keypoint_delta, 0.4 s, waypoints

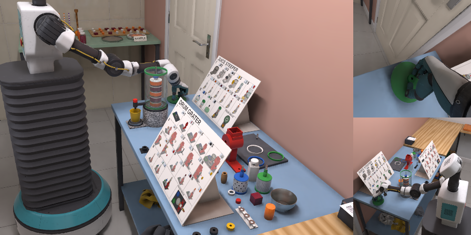R 37 815 1850, 0 100 0, 55 0 83, 14, tips 17 23 107, 18 60 108, 6 43 74, -10 40 67, -22 39 60. Base. Camera 822, 2 45 89, 100 -4 0

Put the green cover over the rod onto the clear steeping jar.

R500501499507500512491500489t501506498i501494498m500500498r500500498l500499500 B500500500
